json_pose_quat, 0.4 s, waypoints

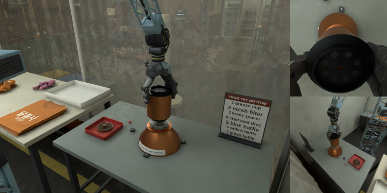R 486 -537 281, 1 -1 -100, 70 -72 1, 113, tips 0 -68 177, 30 62 179, 0 69 178, -30 62 179. Camera -402 -689 693, 88 22 -42, 22 -97 -3
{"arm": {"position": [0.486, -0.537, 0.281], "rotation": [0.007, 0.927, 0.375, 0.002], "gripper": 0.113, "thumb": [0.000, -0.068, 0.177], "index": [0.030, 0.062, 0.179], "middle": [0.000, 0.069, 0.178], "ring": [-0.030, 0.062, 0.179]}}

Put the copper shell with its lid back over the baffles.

{"arm": {"position": [0.485, -0.537, 0.246], "rotation": [0.009, 0.927, 0.375, 0.002], "gripper": 0.099, "thumb": [0.000, -0.042, 0.177], "index": [0.030, 0.050, 0.179], "middle": [0.000, 0.046, 0.179], "ring": [-0.030, 0.050, 0.179]}}
